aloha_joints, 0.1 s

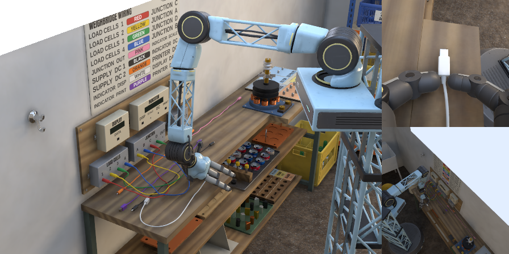R joints 20 82 16 100 105 -57 88, 481 -194 818, -42 -54 -74, -86 50 12, 8, tips 0 -19 158, 30 100 174, 0 13 160, -30 101 174. Torso joints 799. Base. Camera 536 1766 2041, 1 -89 -45, -100 -1 1
[0.342, 1.433, 0.275, 1.754, 1.830, -0.993, 1.543, 0.05, 0.000, -0.019, 0.158, 0.030, 0.100, 0.174, 0.000, 0.013, 0.160, -0.030, 0.101, 0.174, 0.799, 0.000, 0.000, 0.000]

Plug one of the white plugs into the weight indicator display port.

[0.351, 1.377, 0.273, 1.817, 1.822, -0.988, 1.546, 0.00, 0.000, -0.011, 0.154, 0.030, 0.100, 0.175, 0.000, 0.002, 0.154, -0.030, 0.098, 0.175, 0.799, 0.000, 0.000, 0.000]
